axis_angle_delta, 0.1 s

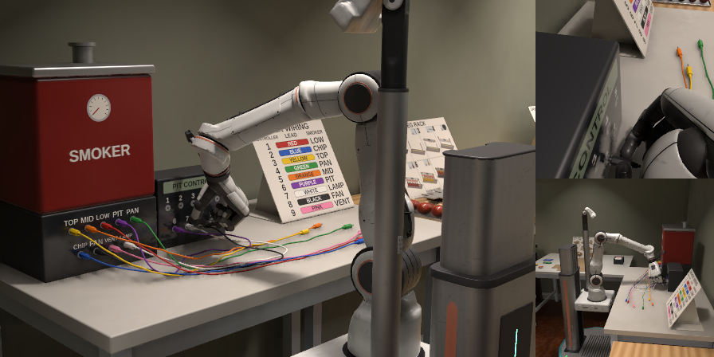R 629 19 41, 51 19 -84, -8 -96 -27, 0, tips 24 52 155, 26 78 157, 9 64 90, -15 61 80, -31 59 73. Base. Camera -843 1197 522, 71 -68 -18, -69 -72 0

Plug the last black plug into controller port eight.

position: 0.4 -0.1 0.1; rotation: 0.44 -0.55 -0.71 0.1; gripper: 0.0; thumb: 0.4 2.4 -1.3; index: 0.5 -2.2 -1.4; middle: 0.0 0.0 0.0; ring: 0.0 0.0 -0.1; little: 0.0 0.0 -0.1
base: 0.0 0.0 0.0
